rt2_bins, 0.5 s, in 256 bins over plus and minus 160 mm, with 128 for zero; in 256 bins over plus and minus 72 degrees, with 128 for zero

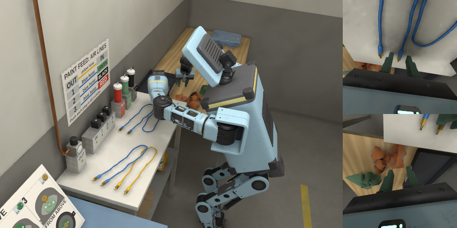R 392 -301 104, 13 -29 -95, 92 38 1, 34. L 501 -190 27, -1 -30 -95, 100 -4 0, 34. Base. Camera 75 1374 1059, 18 -80 -57, -96 -27 8

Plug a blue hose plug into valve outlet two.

0 128 128 128 128 128 128 176 129 127 118 128 128 128 177 128 128 128
